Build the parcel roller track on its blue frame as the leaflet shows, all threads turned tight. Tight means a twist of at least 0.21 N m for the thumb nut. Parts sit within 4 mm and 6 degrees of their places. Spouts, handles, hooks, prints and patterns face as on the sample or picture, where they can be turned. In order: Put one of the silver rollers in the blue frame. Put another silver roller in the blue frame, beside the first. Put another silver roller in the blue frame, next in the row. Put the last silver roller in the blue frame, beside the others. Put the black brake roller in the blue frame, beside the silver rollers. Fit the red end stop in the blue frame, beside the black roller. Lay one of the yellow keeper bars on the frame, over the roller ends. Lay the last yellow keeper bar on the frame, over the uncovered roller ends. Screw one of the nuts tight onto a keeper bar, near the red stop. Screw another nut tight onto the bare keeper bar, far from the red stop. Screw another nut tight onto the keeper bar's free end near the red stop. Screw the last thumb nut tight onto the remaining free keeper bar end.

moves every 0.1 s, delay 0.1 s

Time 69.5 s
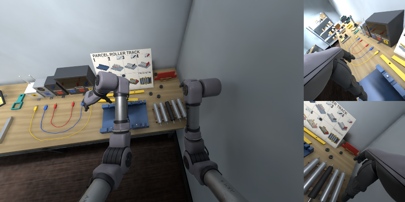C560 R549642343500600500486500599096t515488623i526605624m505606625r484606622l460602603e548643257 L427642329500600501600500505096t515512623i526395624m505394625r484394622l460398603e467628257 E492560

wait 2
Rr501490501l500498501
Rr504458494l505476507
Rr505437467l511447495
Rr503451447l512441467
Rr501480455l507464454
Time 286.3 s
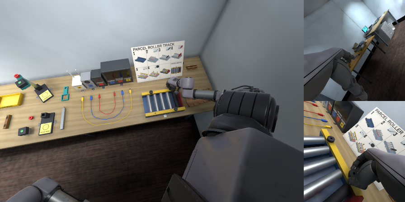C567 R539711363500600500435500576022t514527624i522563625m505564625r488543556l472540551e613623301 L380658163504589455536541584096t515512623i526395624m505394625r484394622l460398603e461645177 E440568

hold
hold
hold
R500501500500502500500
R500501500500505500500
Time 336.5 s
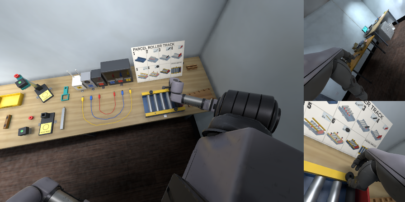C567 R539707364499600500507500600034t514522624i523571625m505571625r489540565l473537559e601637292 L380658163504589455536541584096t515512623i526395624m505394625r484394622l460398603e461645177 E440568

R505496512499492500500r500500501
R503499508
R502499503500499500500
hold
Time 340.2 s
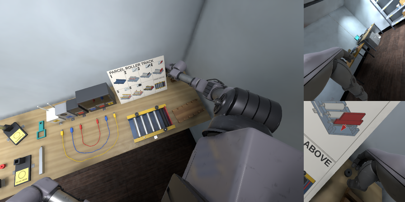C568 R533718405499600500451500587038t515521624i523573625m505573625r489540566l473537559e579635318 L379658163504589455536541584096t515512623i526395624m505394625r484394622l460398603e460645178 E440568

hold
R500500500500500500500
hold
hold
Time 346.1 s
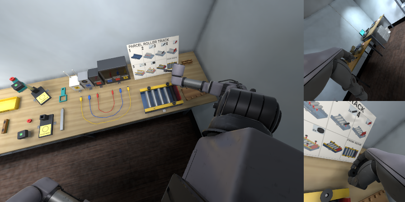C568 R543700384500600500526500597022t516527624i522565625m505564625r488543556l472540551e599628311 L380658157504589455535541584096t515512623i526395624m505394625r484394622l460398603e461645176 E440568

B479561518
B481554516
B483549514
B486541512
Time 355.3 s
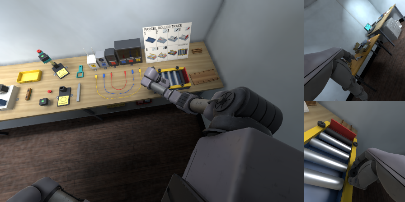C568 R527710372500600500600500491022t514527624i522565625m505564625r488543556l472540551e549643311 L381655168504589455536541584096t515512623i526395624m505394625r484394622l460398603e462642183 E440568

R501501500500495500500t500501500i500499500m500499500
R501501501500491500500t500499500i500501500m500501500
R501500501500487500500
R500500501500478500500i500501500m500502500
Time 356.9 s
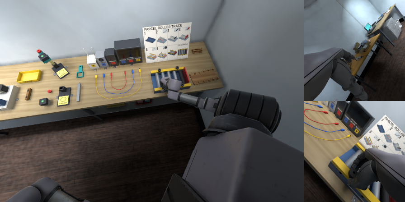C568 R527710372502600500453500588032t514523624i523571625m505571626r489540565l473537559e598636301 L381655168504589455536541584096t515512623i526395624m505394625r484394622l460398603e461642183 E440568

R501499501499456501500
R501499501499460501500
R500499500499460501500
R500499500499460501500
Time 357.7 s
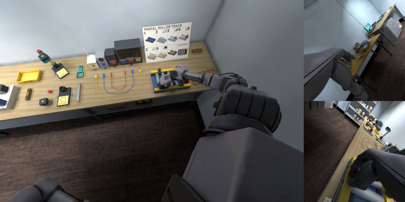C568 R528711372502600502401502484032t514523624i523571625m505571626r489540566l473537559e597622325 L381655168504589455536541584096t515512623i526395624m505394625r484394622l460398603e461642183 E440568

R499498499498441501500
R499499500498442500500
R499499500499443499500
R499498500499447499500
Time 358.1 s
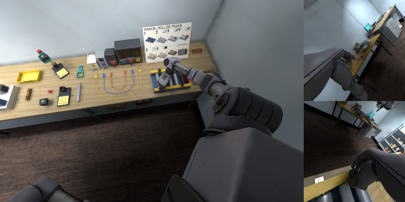C568 R528710372499600501444501417032t514523624i523571625m505571626r489540566l473537559e574628330 L381655168504589455536541584096t515512623i526395624m505394625r484394622l460398603e462642183 E440568

R499498500499453498500
R500499499499468498500
R499499499
hold
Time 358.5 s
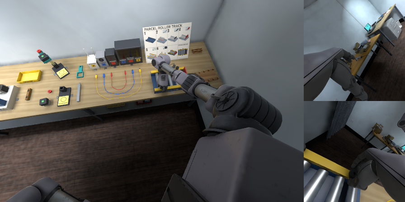C568 R528710372499600500505500400032t514523624i523571625m505571626r489540566l473537559e554631330 L380655168504589455536541584096t515512623i526395624m505394625r484394622l460398603e462642183 E440568

hold
R499500500500500500500
R500500500
R500500500500501500500t501503500i500498500m500496499
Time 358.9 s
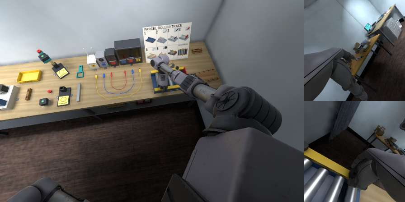C568 R528710372500600500507500400032t514523624i523571625m505571626r489540566l473537559e553631330 L381655168504589455536541584096t515512623i526395624m505394625r484394622l460398603e461642183 E440568

R500500500500503500500t501505500i500496500m500494499
R500500500500506500500t500505500i500496500
R500500500500509500500t500499500i500496500m500495500
R500500499500515500500t500499500i500496500m500501500
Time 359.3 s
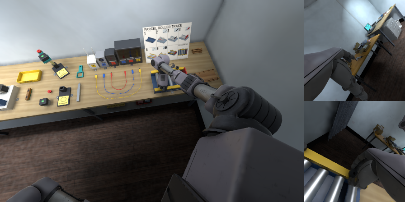C568 R528710372500600500503500400026t515526625i522567625m505566625r489540566l473537559e554631330 L381655168504589455536541584096t515512623i526395624m505394625r484394622l460398603e461642183 E440568

R500500499500525500500i500496500m500501500
R501500500500536500500i500495500
R501500500500547500500t501504499i500499500m500499500
R500500500500554501500t501508498i500498499m500497499r500500499
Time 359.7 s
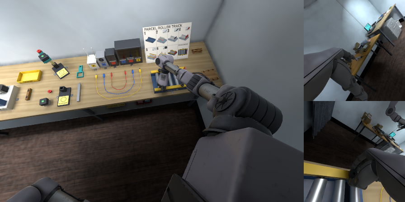C568 R528710372501600500469501405026t515524625i522564626m505567625r489540566l473537559e564630331 L381655168504589455536541584096t515512623i526395624m505394625r484394622l460398603e461642183 E440568

R499499500500558501500t501511497i500496498m500494498r500500497l500500498
R499499501500557501500t501511498i500495498
R499499501501555501500t500509498i500494498m500493498r500500497l500500497
R499499501501552501500r500500497
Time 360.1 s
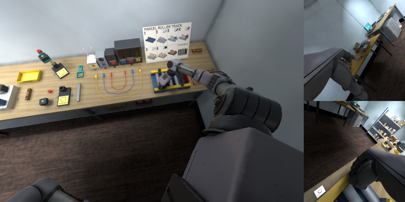C568 R527710371502600500411501455022t515529624i522564625m505567625r489540564l473538557e589624328 L381655168504589455536541584096t515512623i526395624m505394625r484394622l460398603e461642183 E440568

R499499502501547501500r500500497l500500498
R500499502501543501500r500500497l500500498
R500499502502540501500
R500499502502540500500t500507498i500495499m500494498r500501497l500501498
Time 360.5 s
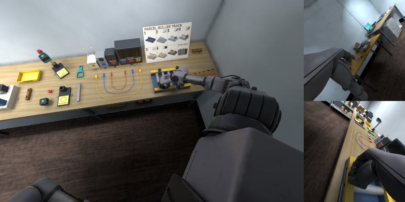C568 R527710371501600499402501521022t515529624i522564625m505566625r489540560l473538555e602622320 L380655168504589455536541584096t515512623i526395624m505394625r484394622l460398603e461642183 E440568

R500499502501540500500t500509498i500494499l500501498
R500499503501542500500r500501498l500501498
R500499503501548500500r500501499
R501499503501553499500r500501499l500501499
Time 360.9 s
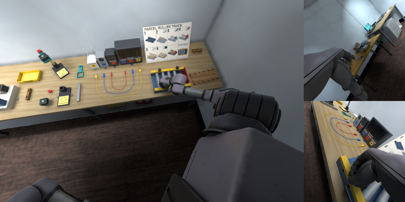C568 R526710371500600499430501572022t516528624i522564625m505566625r488541557l473539552e602631306 L381655168504589455536541584096t515512623i526395624m505394625r484394622l460398603e462642183 E440568

R501499503502556499500
R502499502502558499500
R502499502501558499500
R502499502500559499500
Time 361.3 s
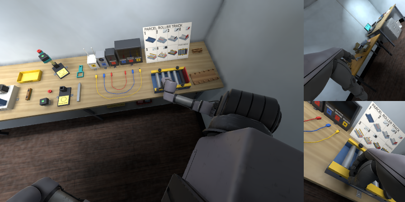C568 R526710372500600500501500600022t516528624i522563625m505566625r488542556l472539551e588643296 L380655168504589455536541584096t515512623i526395624m505394625r484394622l460398603e462642183 E440568

R502498501500558499500
R503498501500558499500
R503499500500558499500t499508498i500496499r500501500l500501499
R502498500500556499500t499507498i500497499m500496498
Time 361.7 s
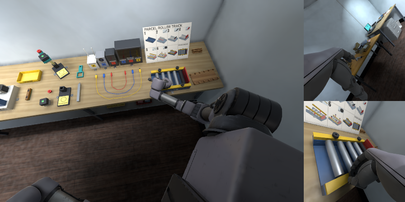C568 R526710373499600500575501566022t516528624i522563625m505566625r488542556l472539551e565648299 L380655168504589455536541584096t515512623i526395624m505394625r484394622l460398603e462642183 E440568

R502498499500551499500t499508498m500495498
R502498499499543499500t499507498m500496498
R501498499499525499500t500509498m500495498
R501498499t500510497i500496498
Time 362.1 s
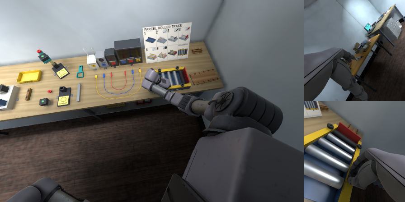C568 R527710373499600501600501499022t515527624i522563625m505566625r488543556l472540550e550644309 L381655169504589455536541584096t515512623i526395624m505394625r484394622l460398603e462642183 E440568

R501499499500501500500t500509498i500497499
R500499499500500500500t500510497i500496499
R500499499t500511497
R500499499500499500500t500508498i500497499m500496499
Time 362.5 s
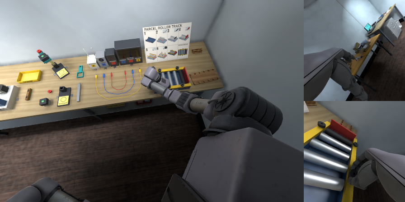C568 R527710373500600500600500490022t515527624i522563625m505565625r488543556l472540550e549643311 L381655168504589455536541584096t515512623i526395624m505394625r484394622l460398603e461642183 E440568

R500499499500497500500t500502500i500499500m500499500
R500499499500494500500t500499500i500501500m500501500
R500500499500491500500t500499500
R500500500500486500500t500499500i500501500m500501500
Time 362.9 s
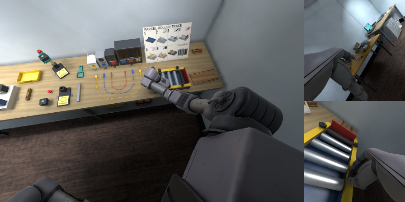C568 R527710373501600500600499494024t515526624i522564625m505566626r488543556l472540550e549643310 L381655168504589455536541584096t515512623i526395624m505394625r484394622l460398603e461642183 E440568

R500500500500476501500t500499500i500501500m500502500
R500501500500466501500t500497500i500503500m500504500
R500501499500455500500
R499501499500447500500t500498500
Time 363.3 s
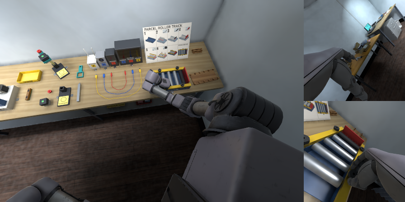C568 R527710373500600500597500526028t515524624i522566625m505568625r488543556l472540550e555646305 L381655168504589455536541584096t515512623i526395624m505394625r484394622l460398603e462642183 E440568

R500500499500442500500i500502500r500499502l500499502
R500500500500442501500i500502500r500498506l500499504
R500499500500442501500t500501500i500502500r500497507l500499504
R499499500501442501500r500498506l500499505
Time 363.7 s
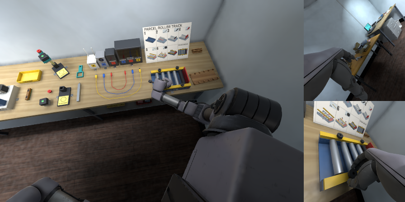C568 R527710372501600499549500587032t515522624i522569625m505570625r488542559l472539552e574647296 L381655168504589455536541584096t515512623i526395624m505394625r484394622l460398603e461642183 E440568

R500500499500442501500i500501500r500499504l500499504
R500500499500443501500l500499504
R500499500500443501500
R500499500499448502500r500500501
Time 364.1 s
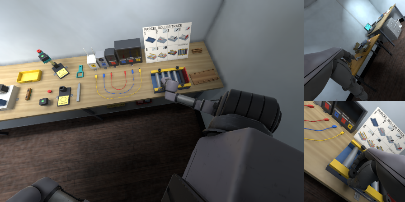C568 R527710372502600500468501595032t515523624i523570625m505570625r489540565l473538558e595638299 L381655168504589455536541584096t515512623i526395624m505394625r484394622l460398603e461642183 E440568

R500499500499452502500
R500499500499456501500
R501499500500460501500
R500499500499459501500
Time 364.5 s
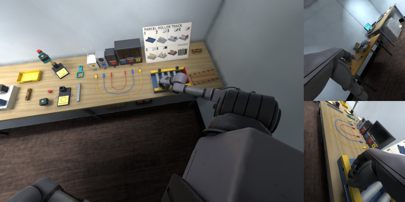C568 R527710371501600500415501553032t515523624i523570625m505570625r489540566l473538559e603628311 L381655168504589455536541584096t515512623i526395624m505394625r484394622l460398603e461642183 E440568

R500498501499460500500
R499498501499459500500
R500498500499454500500
R500498500498448501500
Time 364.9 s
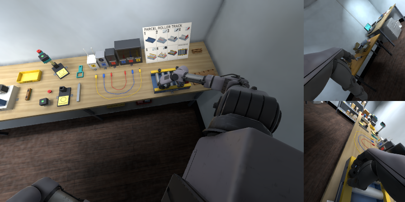C568 R527710371502600501400502497032t515523624i523570625m505570625r489540566l473538559e600621324 L381655168504589455536541584096t515512623i526395624m505394625r484394622l460398603e461642183 E440568

R499498501498444501500
R498498500498441501500
R499499500499442500500
R500499500499443499500
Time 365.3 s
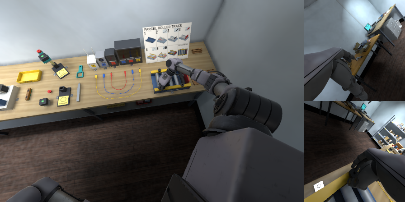C568 R528710372500600501431501427032t515523624i523570625m505571625r489540566l473538559e580627330 L381655168504589455536541584096t515512623i526395624m505394625r484394622l460398603e461642183 E440568

R500499500499447499500
R499498500499456498500
R499499500499473498500
R499499500500490499500
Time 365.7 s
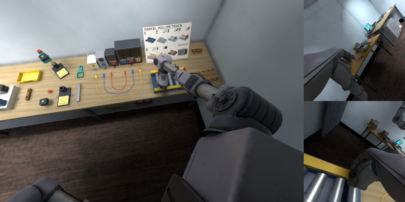C568 R528710372499600500499500400032t515523624i523570625m505571625r489540566l473538559e556631330 L381655168504589455536541584096t515512623i526395624m505394625r484394622l460398603e462642183 E440568

hold
hold
hold
hold
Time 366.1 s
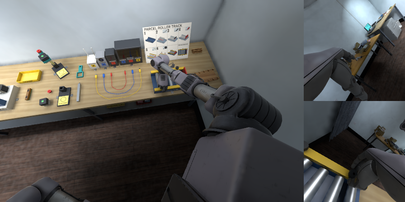C568 R528710372500600500508500400032t515523624i523570625m505571625r489540566l473538559e554631330 L381655168504589455536541584096t515512623i526395624m505394625r484394622l460398603e461642183 E440568

R500500500500502499500t500504500i500497500m500496500
R500500500500505500500t500505500i500495500m500495500
R500500500500509500500t500505500m500495500
R501500500500512500500t500499500i500495500m500495500
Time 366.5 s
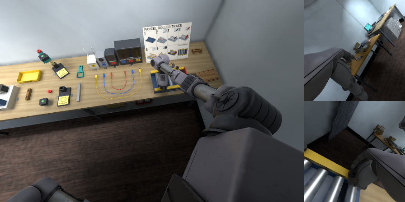C568 R527710372500600500504500400027t515526625i522568625m505567625r489540566l473538559e554631330 L380655168504589455536541584096t515512623i526395624m505394625r484394622l460398603e461642183 E440568

R500500499500521500500t500499500i500495500m500499500
R500501499500532500500i500495500
R501501500500544500500t500506499i500499500m500497499
R500500501500553501500t501511498i500499499m500495498r500500498l500500498
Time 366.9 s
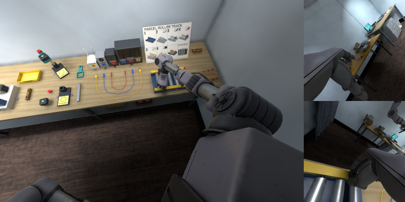C568 R528710372501600500474501403025t515525625i522563626m505566626r489540566l473538559e563630331 L381655168504589455536541584096t515512623i526395624m505394625r484394622l460398603e461642183 E440568

R499500501501558501500t501514497i500496498m500492497r500500497
R499500500501558501500t501512497i500494498r500500497l500500497
R499500500501556501500r500500497
R500500501500553501500r500500497l500500498
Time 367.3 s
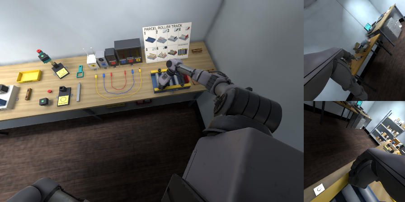C568 R527710371502600500414502450022t515528624i522564625m505566626r489540563l473538557e588624328 L381655168504589455536541584096t515512623i526395624m505394625r484394622l460398603e461642183 E440568

R500500501501548501500r500500497l500500498
R500500501501544501500
R500500501501540501500t500510497r500501497l500501498
R500500502501539500500
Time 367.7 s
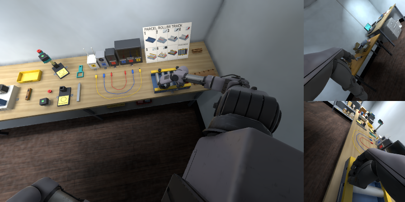C568 R527710371501600499402501518022t515528624i522564625m505566626r489540560l473538554e602622320 L381655168504589455536541584096t515512623i526395624m505394625r484394622l460398603e461642183 E440568

R500500502502540500500r500501498l500501498
R500500502502541500500
R501500502501546500500r500501499l500501498
R501500502501552500500
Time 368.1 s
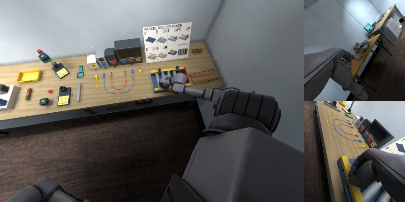C568 R526710371500600500426501568022t515528624i522564625m505566626r488541557l472539552e602630307 L381655168504589455536541584096t515512623i526395624m505394625r484394622l460398603e462642183 E440568

R501500502501556500500
R501500502501557499500r500501499
R501500502501557499500
R502500501500559499500t500510498i500495499m500494498
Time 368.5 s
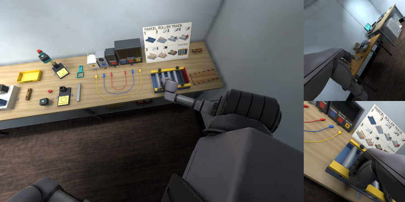C568 R526710372500600500495500600022t515527624i522564625m505565625r488542556l472540551e589642296 L381655168504589455536541584096t515512623i526395624m505394625r484394622l460398603e462642183 E440568

R502500501500558499500t500512498m500493498
R502500500500557499500
R502500500500558499500t500511497i500496499m500494498
R502500500500557499500t501512497
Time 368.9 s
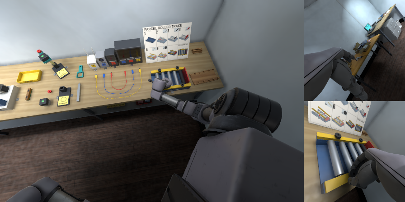C568 R527710373499600500571500571022t515527625i522564625m505565626r488543556l472540551e567648298 L380655168504589455536541584096t515512623i526395624m505394625r484394622l460398603e462642183 E440568

R502500499500554499500t500511497
R502499499499547499500t501512497i500495498m500493497
R501499499499529499500
R501499499500513499500t500508498i500497499m500495498
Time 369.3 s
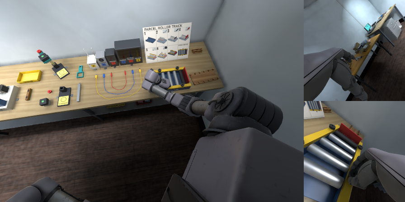C568 R527710373500600501600500503022t515527624i522564625m505565626r488543556l472540551e551644309 L381655169504589455536541584096t515512623i526395624m505394625r484394622l460398603e462642183 E440568

R500499499500503500500t500509498i500496499m500494498
Rt500511497
Rt500512497i500495499m500493498
R500500499t500510498i500496499m500494498
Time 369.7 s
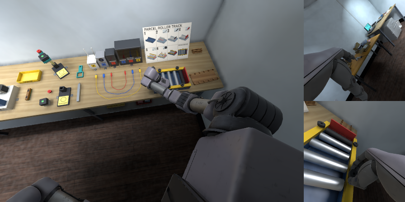C568 R527710373500600500600500490023t515527624i522564625m505565626r488543556l472540551e548643311 L381655169504589455536541584096t515512623i526395624m505394625r484394622l460398603e461642183 E440568

R500500499500497500500t500504499i500498499m500498499
R500500499500495500500t500499500i500501500m500501500
R500500499500491500500
R500500500500488500500t500499500i500501500m500501500
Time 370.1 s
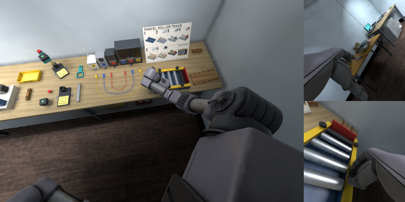C568 R527710373500600500600500494025t515526625i522565625m505566626r488543556l472540551e549643310 L381655168504589455536541584096t515512623i526395624m505394625r484394622l460398603e461642183 E440568

R500500500500480500500t500499500i500501500m500501500
R500500500500470501500t500498500i500502500m500503500
R500501499500458501500t500496500i500504500m500504500
R500501500500449500500t500497500r500499502l500499502
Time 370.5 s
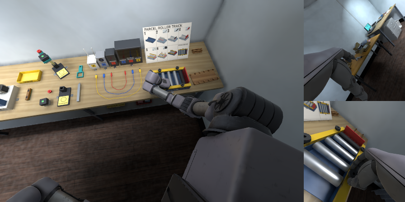C568 R527710372500600500596500528029t515524625i522567625m505568626r488543556l472540551e554646306 L381655168504589455536541584096t515512623i526395624m505394625r484394622l460398603e462642183 E440568

R499500500501443500500t500499500r500498504l500499503
R499500500501442501500t500501500i500501500r500499505l500498505
R500499500500441501500i500501500m500500499r500499506l500499505
R500499500500442501500r500499505l500499504
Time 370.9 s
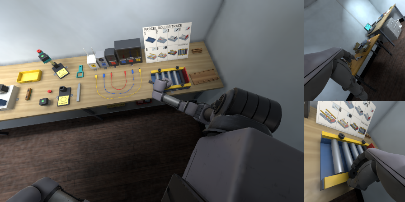C568 R527710372501600500546500589033t515522625i523570625m505571626r488541560l473538555e572647296 L381655168504589455536541584096t515512623i526395624m505394625r484394622l460398603e461642183 E440568

R500499500500442501500r500499504l500500503
R500500499500442501500
R500499499500443501500l500500501
R500499499500446502500r500500501
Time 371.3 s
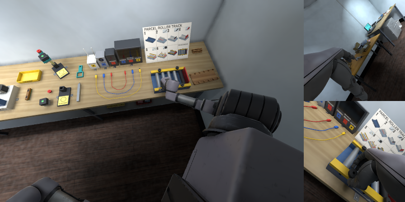C568 R527710372502600500465501594033t515523625i523570625m505571625r489540565l473538559e593639298 L381655168504589455536541584096t515512623i526395624m505394625r484394622l460398603e461642183 E440568

R500499500500450502500
R500499501499456501500
R500499501499459500500
R500499501499460501500
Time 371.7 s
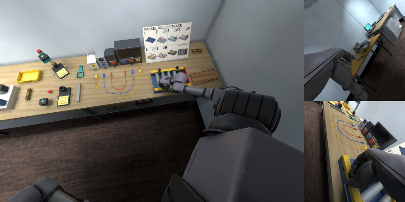C568 R527710371501600501413501550033t515523625i523570625m505571625r489540566l473538559e603628310 L381655168504589455536541584096t515512623i526395624m505394625r484394622l460398603e461642183 E440568

R500499500499460501500
R500498501499459500500
R500498501499455500500
R499498501498449501500
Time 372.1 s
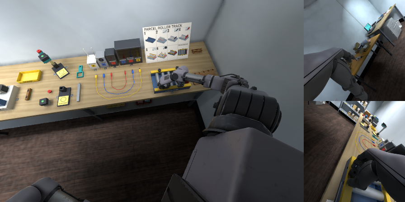C568 R527711371501600501400502494033t515523625i523570625m505571625r489540566l473538559e600621323 L381655168504589455536541584096t515512623i526395624m505394625r484394622l460398603e461642183 E440568

R499498500498445501500
R499498499498443500500
R500498500499441500500
R499498501499442499500
